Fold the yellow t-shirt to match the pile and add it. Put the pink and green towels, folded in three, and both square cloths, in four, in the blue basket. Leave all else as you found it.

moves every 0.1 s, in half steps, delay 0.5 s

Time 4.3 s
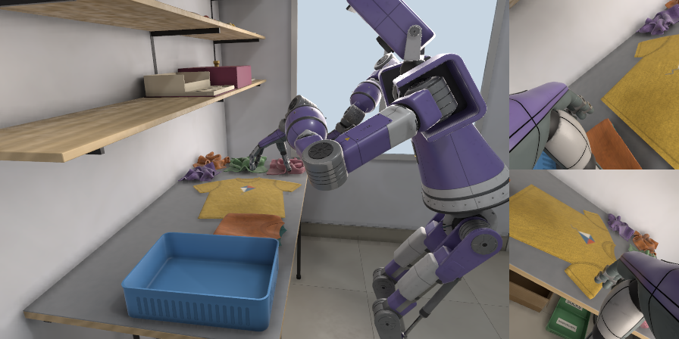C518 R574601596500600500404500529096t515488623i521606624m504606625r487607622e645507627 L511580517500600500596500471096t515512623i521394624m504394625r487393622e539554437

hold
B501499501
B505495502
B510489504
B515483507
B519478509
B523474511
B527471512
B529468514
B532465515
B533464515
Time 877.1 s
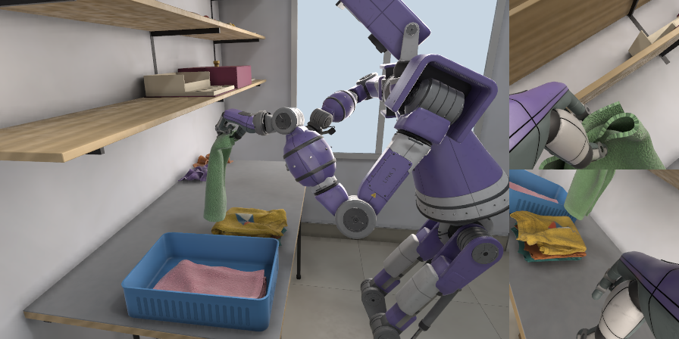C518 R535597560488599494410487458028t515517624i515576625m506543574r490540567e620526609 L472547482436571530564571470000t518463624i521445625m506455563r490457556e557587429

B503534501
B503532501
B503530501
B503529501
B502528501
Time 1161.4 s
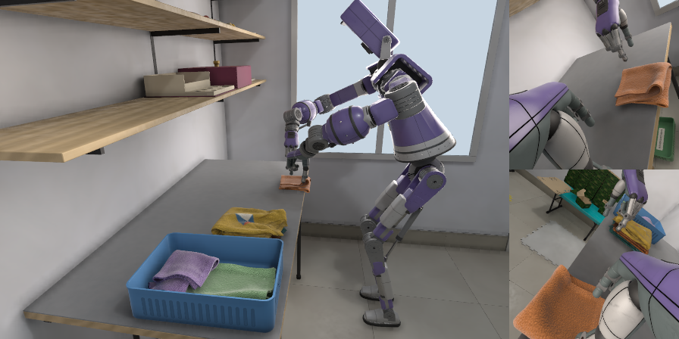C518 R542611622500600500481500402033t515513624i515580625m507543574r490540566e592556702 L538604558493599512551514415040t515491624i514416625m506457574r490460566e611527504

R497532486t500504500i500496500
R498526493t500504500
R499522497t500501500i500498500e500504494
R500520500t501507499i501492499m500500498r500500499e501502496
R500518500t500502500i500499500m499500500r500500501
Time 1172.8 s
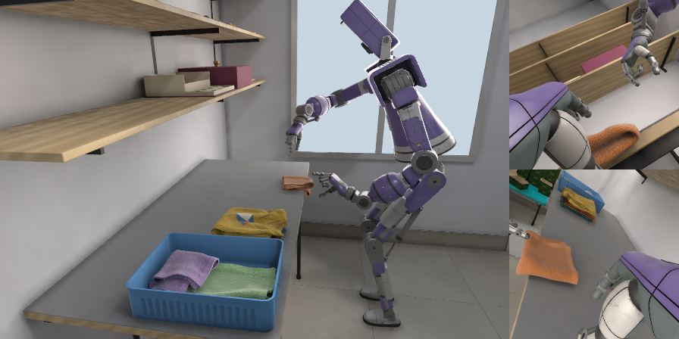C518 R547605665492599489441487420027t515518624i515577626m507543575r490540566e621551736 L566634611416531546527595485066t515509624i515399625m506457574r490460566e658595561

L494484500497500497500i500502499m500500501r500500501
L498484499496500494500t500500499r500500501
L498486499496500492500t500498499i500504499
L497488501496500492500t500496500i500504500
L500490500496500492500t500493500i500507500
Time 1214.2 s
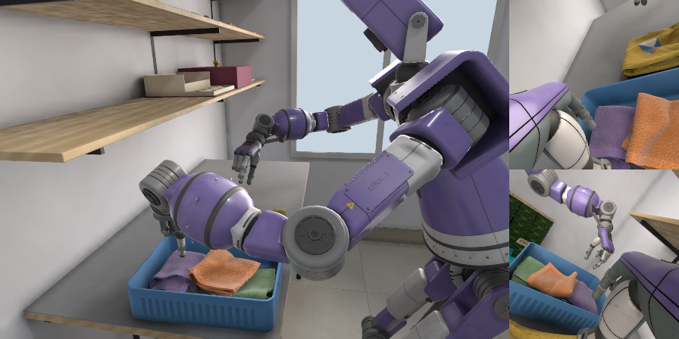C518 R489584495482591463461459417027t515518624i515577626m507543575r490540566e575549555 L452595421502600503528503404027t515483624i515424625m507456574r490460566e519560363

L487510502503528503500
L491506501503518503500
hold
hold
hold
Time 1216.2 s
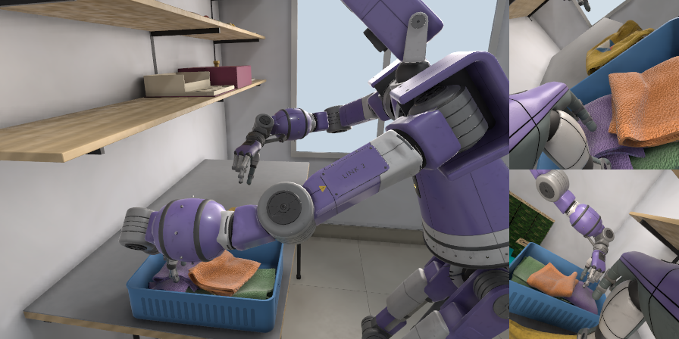C518 R489584495482591463461459417027t515518624i515577626m507543575r490540566e575549555 L449617426501599512488512401026t515482624i515426625m507456574r490460566e512558383

L501500503503500499500t501492499i501509499m500500498r500500498
L501500504t501487498i501513497m500500497r500500497
L500500506504500499500t501487498i501512497m500500497r500500497
L500500506t501490498i501509498m500500497r500500497
L501500504t500494499m500500497r500500497
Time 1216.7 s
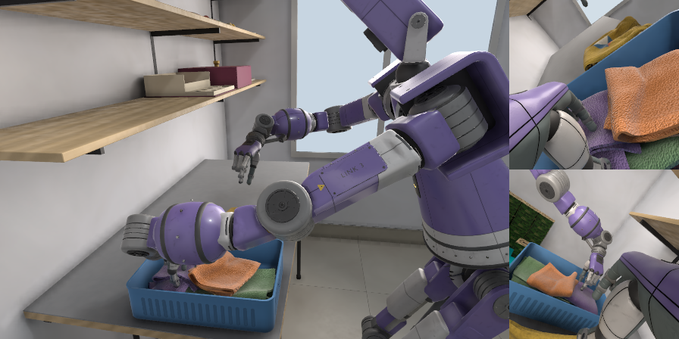C518 R489584495482591463461459417027t515518624i515577626m507543575r490540566e575549555 L449619426501599512488512401024t515481624i515427625m507456574r490460566e512558384

L502500507498500499500t500495499i500504499m500500497r500500497
L501500509494500500500i500504499m500500497r500500497
L501498509489500500500t500496499i500504499m500500497r500499497
L501496509489500502500t500496500i500504500m500500497
L502496507489500502500m500500497r500499498
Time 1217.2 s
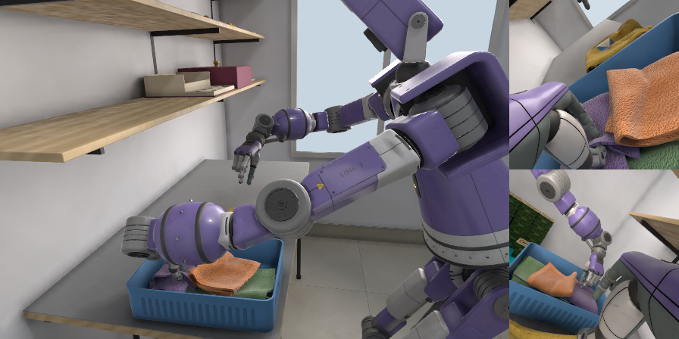C518 R489584495482591463461459417027t515518624i515577626m507543575r490540566e575549555 L449619427502599514488514402001t516466622i517442623m507456569r490460561e511558385

L502498505489500500500t500495499i501505499m500499498r500499498
Lt500493498i501506498
Lm499499499r500499499
L499500502r500499500
Li501506498
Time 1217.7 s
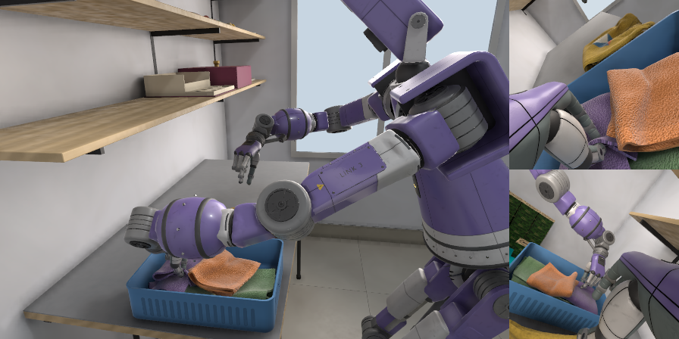C518 R489584495482591463461459417027t515518624i515577626m507543575r490540566e575549555 L450618429501600506488506401000t516464622i516444623m507456564r490459557e512559385

hold
hold
Lt500493498
hold
L501500498
L498500495502500501500i501507498
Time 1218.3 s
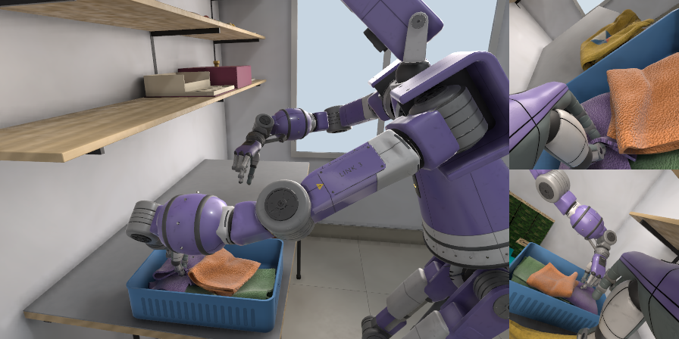C518 R489584495482591463461459417027t515518624i515577626m507543575r490540566e575549555 L450618429501600503488503401000t516463623i517445623m506455563r490457556e512559385

L497500490504500499500
L496500488506498500500
L498500489506498500500t500492498
L498500489506500500500i501507498
L496500488506500500500
L495498490507498498500t500491497i501508497
L495500490507498498500
L498500489506500500500i501509497
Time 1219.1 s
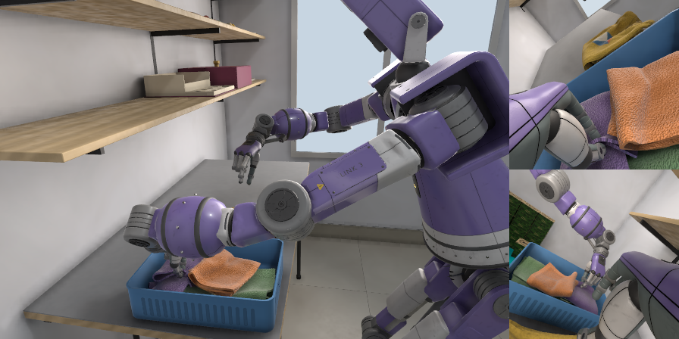C518 R489584495482591463461459417027t515518624i515577626m507543575r490540566e575549555 L449618427501600507489507401000t516463623i517445624m506455563r490457556e512559384

L498500489506500500500
L498500489506500500500
L497500490504498499500
hold
hold
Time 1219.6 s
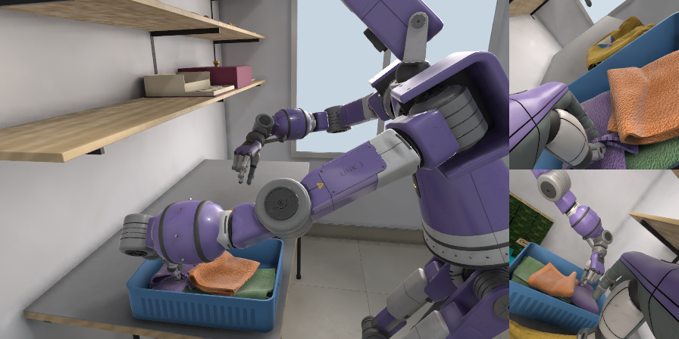C518 R489584495482591463461459417027t515518624i515577626m507543575r490540566e575549555 L448618425501599513489514401000t516463623i516445624m506455563r490457556e511557384

hold
hold
hold
hold
hold
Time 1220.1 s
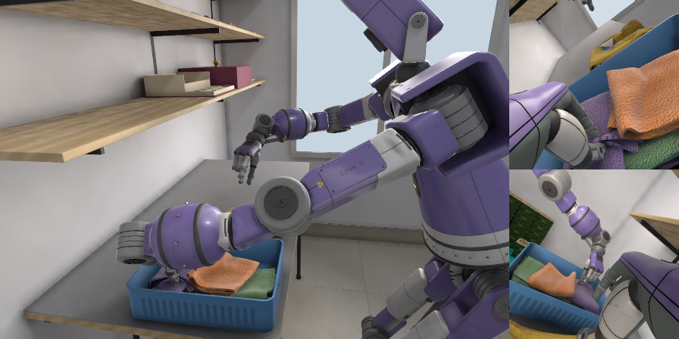C518 R489584495482591463461459417027t515518624i515577626m507543575r490540566e575549555 L448618423501599517490517402000t516463623i516445624m506455563r490457556e511556384

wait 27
L496498499
L492498497
L492498497502498501500
L494498498
L493498495500496500500
L492496499
L492498497e487472523
L494496498500498500500e489474519
Le495488507
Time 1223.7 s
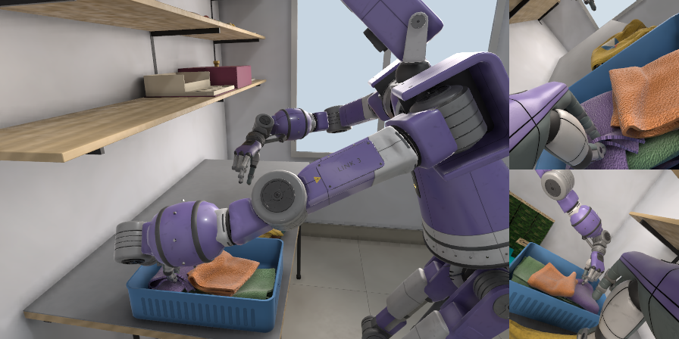C518 R489584495482591463461459417027t515518624i515577626m507543575r490540566e575549555 L446618422501598518491518402000t516463623i516445624m506455563r490457556e509554386

L496498499500498500500
hold
hold
hold
L499498497498500499500e506516483
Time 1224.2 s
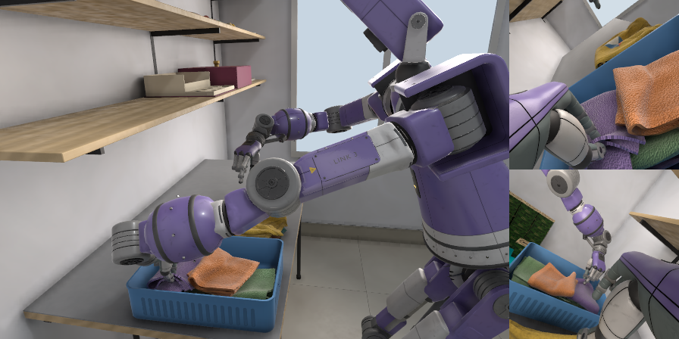C518 R489584495482591463461459417027t515518624i515577626m507543575r490540566e575549555 L445616422501598518493518402000t516463623i516445624m506455563r490457556e507549390

L499498496494500500500e512526472
L503500492492498499500t500494498i501505498m500500502r500501502e511522476
L500498494494498500500t500501500i500498500m500501504r500502506e508512484
L502500494494500500500t499506501i499492501m500501509r500503507
L499500496494500500500t499506501m500501506r500502507
L500498494494500500500t499509501i498490501r500500505
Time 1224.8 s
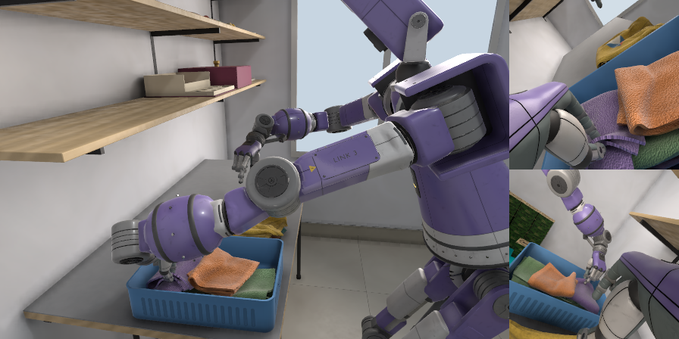C518 R489584495482591463461459417027t515518624i515577626m507543575r490540566e575549555 L444616421501599516494516401000t516463623i516445624m506455563r490457556e508552387

L500498494494500500500t500504500i499496500m500500502
L500498494494500500500t500506500i499494500m500500502
L499498496494500500500m500500502
L501500496i500497500m500500502
L501498498m500500502
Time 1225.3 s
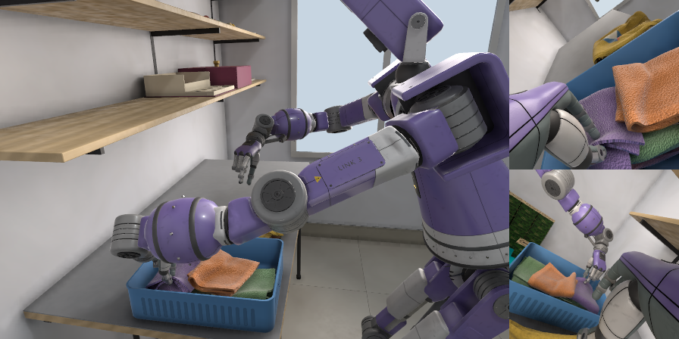C518 R489584495482591463461459417027t515518624i515577626m507543575r490540566e575549555 L444616420501600510495510401006t515468624i516438625m506456570r490460564e509554384

L501490498500496500500
L501478498500494500500
L503470497500494500500
L505466498500494500500
L506468496500494500500
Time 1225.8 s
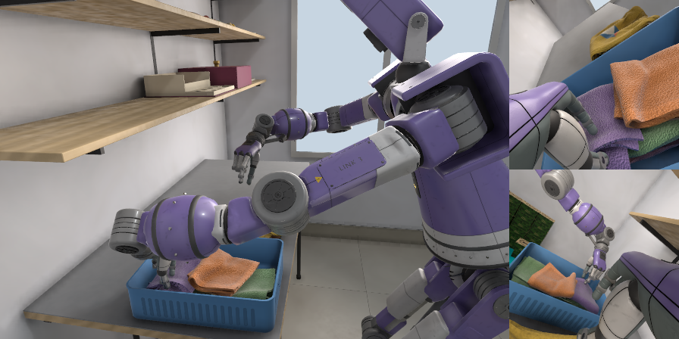C518 R489584495482591463461459417027t515518624i515577626m507543575r490540566e575549555 L445616418501600505495505400016t515475624i515431625m506456573r490460566e510554383

L506468494502494501500t500502500i500499500
L506470494502492501500
L510472491500490500500t500503500i500497500
L513474488501488498500
L515474486503488499500t501503500i500497500
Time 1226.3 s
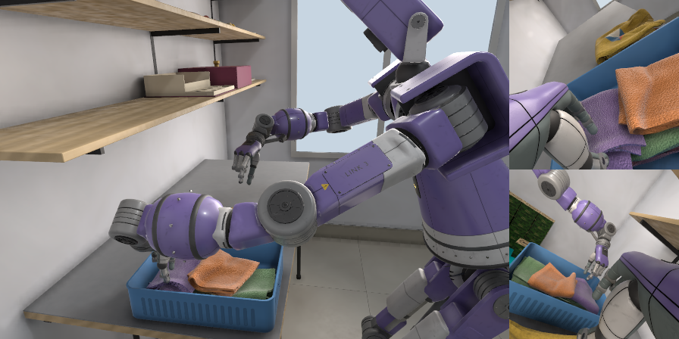C518 R489584495482591463461459417027t515518624i515577626m507543575r490540566e575549555 L445609418500600505500505400016t515475624i515431625m506456574r490460566e513557375

L521474484502490501500
L521474482500490500500t500503500i500497500
L522474480500488500500
L524476481501488498500t500503500i500497500e524498457
L524478481503490499500e524496457
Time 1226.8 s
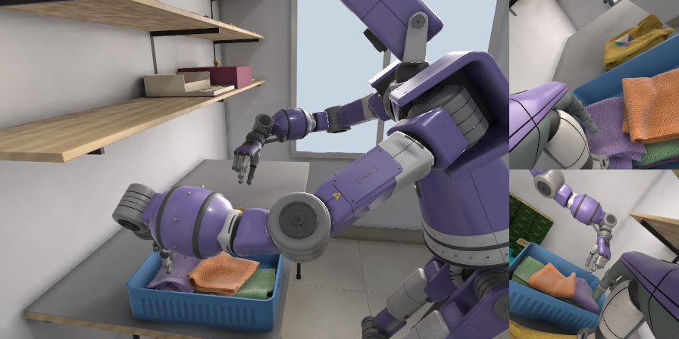C518 R489584495482591463461459417027t515518624i515577626m507543575r490540566e575549555 L448601415500600505509505401020t515478624i515428625m506456574r490460566e517559366

L524480481502490501500t500503500i500497500
L521482482500488500500
L518482485500488500500t500503500i500498500
L515486488501490498500i500498500
L512488490503490499500
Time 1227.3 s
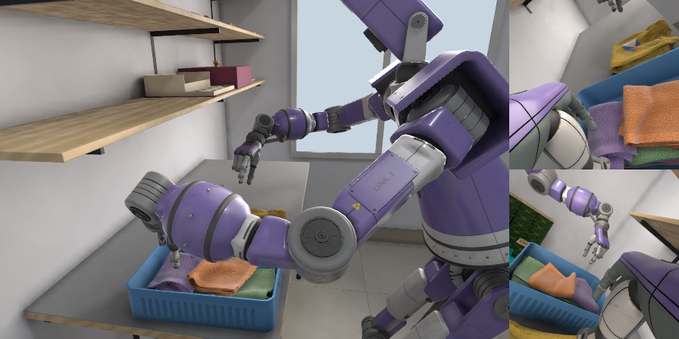C518 R489584495482591463461459417027t515518624i515577626m507543575r490540566e575549555 L454594410499600506519506402026t515482624i515424625m506456574r490460566e523559355

L508494494
L503498497500498500500
L500500500
hold
Rt501497500i500502500 Lt500503500i500498500
